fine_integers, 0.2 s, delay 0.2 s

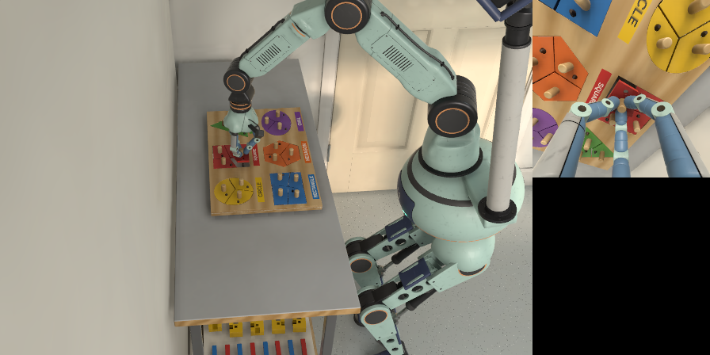R 483 -150 809, 0 0 -100, 100 1 0, 8, tips 0 -11 147, 11 7 146, -10 6 147. Base. Camera 549 1224 1952, -7 -74 -67, -100 9 1
48346,-15012,80929,-22143,-22281,-30,835,0,-1145,14664,1138,662,14613,-1042,578,14668,0,0,0

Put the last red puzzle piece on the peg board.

48349,-15014,80529,-22146,-22321,-41,0,0,-579,14410,493,266,14274,-290,135,14238,8,-16,0
